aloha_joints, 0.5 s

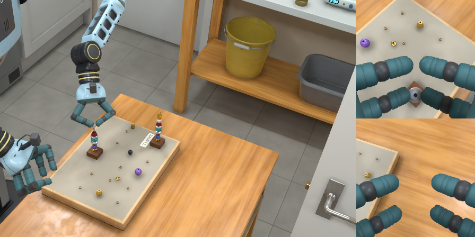R joints 79 88 -82 124 72 -45 112, 521 -303 1121, 66 24 -71, 34 -94 0, 27, tips 19 -22 109, 19 22 109, -19 22 109, -19 -22 109. L joints 89 37 -108 119 -137 40 -35, 469 -27 1038, 46 -54 -71, -77 -64 0, 5, tips 19 11 108, 19 -10 107, -19 -13 108, -19 13 108. Torso joints 805. Base. Camera 1072 -954 2086, -27 70 -67, 90 42 8
[1.560, 0.647, -1.889, 2.078, -2.391, 0.703, -0.609, 0.04, 0.019, 0.011, 0.108, 0.019, -0.010, 0.107, -0.019, -0.013, 0.108, -0.019, 0.013, 0.108, 1.386, 1.534, -1.434, 2.156, 1.264, -0.787, 1.961, 0.25, 0.019, -0.022, 0.109, 0.019, 0.022, 0.109, -0.019, 0.022, 0.109, -0.019, -0.022, 0.109, 0.805, 0.000, 0.000, 0.000]

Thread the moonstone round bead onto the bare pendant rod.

[1.551, 0.649, -1.891, 2.075, -2.403, 0.699, -0.607, 0.04, 0.019, 0.010, 0.108, 0.019, -0.010, 0.107, -0.019, -0.010, 0.107, -0.019, 0.011, 0.108, 1.386, 1.534, -1.434, 2.156, 1.264, -0.787, 1.961, 0.25, 0.019, -0.022, 0.109, 0.019, 0.022, 0.109, -0.019, 0.022, 0.109, -0.019, -0.022, 0.109, 0.805, 0.000, 0.000, 0.000]
